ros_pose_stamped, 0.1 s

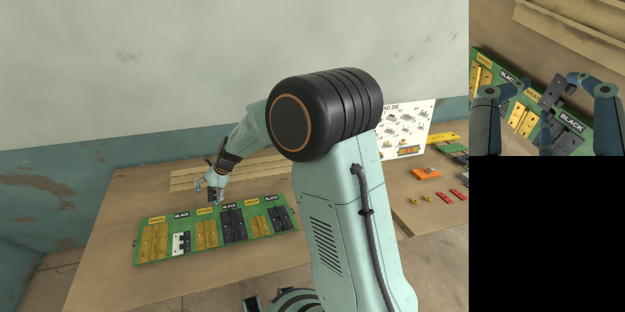R 444 222 933, 3 39 -92, -6 -92 -39, 72, tips 0 -38 146, 42 19 147, -44 21 146. Base. Head -12 46. Camera 51 194 1538, 68 -14 -72, -20 -98 0
pose: {position: {x: 0.4445, y: 0.2218, z: 0.9331}, orientation: {x: -0.979, y: 0.035, z: -0.010, w: 0.200}}
gripper: {position: 0.0722}
thumb: {thumb_x: 0.0000, thumb_y: -0.0376, thumb_z: 0.1456}
index: {index_x: 0.0424, index_y: 0.0189, index_z: 0.1465}
middle: {middle_x: -0.0435, middle_y: 0.0206, middle_z: 0.1465}
base: {forward: 0.0000, left: 0.0000, turn_left: 0.000}
head: {pan: -0.201, tilt: 0.800}

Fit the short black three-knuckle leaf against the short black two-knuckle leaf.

pose: {position: {x: 0.3962, y: 0.2661, z: 0.9340}, orientation: {x: -0.982, y: 0.022, z: -0.005, w: 0.187}}
gripper: {position: 0.0573}
thumb: {thumb_x: 0.0000, thumb_y: -0.0375, thumb_z: 0.1455}
index: {index_x: 0.0284, index_y: 0.0160, index_z: 0.1446}
middle: {middle_x: -0.0293, middle_y: 0.0173, middle_z: 0.1447}
base: {forward: -0.0002, left: 0.0001, turn_left: 0.000}
head: {pan: -0.200, tilt: 0.799}
